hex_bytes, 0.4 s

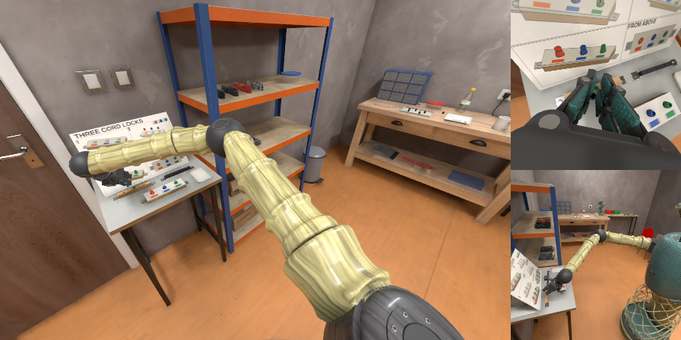R -576 521 679, -9 76 64, 99 0 15, 11. Camera 605, 0 57 82, 100 0 0

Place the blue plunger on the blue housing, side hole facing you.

83CA227A5A47803538FC9
